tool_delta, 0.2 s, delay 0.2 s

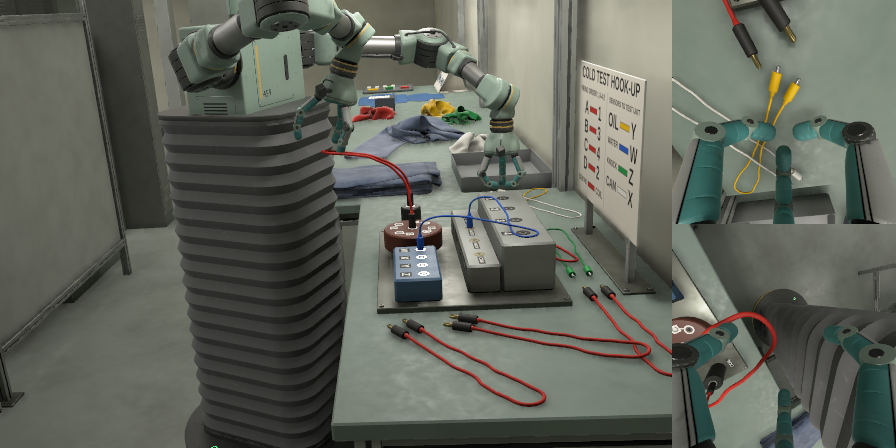R -48 284 1564, -34 94 2, -55 -22 81, 110, tips 0 -65 145, 49 29 147, -58 34 147. L 402 490 1814, 0 100 0, -96 0 -27, 22, tips 0 19 133, 16 -9 132, -16 -10 132. Base. Camera 561, -2 29 96, 100 8 0

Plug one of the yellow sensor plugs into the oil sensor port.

R503493456500500500483t500513502i491495500m508495501 L500500500500500500499t500500500i500500500m499501500 B500500500
